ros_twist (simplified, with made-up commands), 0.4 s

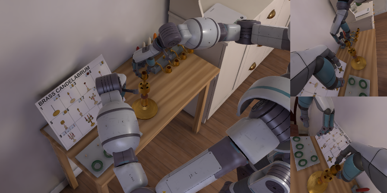R 655 101 281, -1 0 -100, 79 61 -1, 6, tips 11 39 153, 34 75 155, 9 56 87. L 616 292 308, -1 -1 -100, -65 76 0, 44, tips 21 -26 153, 30 -90 154, 6 -90 154. Base. Camera -68 888 1485, 41 -45 -79, -75 -67 -1

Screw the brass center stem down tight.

right_twist: {linear: {x: 0.000, y: 0.000, z: 0.000}, angular: {x: 0.00, y: 0.00, z: 0.00}}
right_gripper: {position: 0.000}
right_thumb: {thumb_x: 0.013, thumb_y: -0.013, thumb_z: 0.000}
right_index: {index_x: -0.016, index_y: 0.014, index_z: 0.003}
right_middle: {middle_x: 0.000, middle_y: 0.000, middle_z: 0.000}
left_twist: {linear: {x: 0.000, y: 0.000, z: 0.000}, angular: {x: 0.00, y: 0.00, z: 0.00}}
left_gripper: {position: 0.044}
left_thumb: {thumb_x: 0.000, thumb_y: 0.000, thumb_z: 0.000}
left_index: {index_x: 0.000, index_y: 0.000, index_z: 0.000}
left_middle: {middle_x: 0.000, middle_y: 0.000, middle_z: 0.000}
cmd_vel: {linear: {x: 0.000, y: 0.000}, angular: {z: 0.000}}
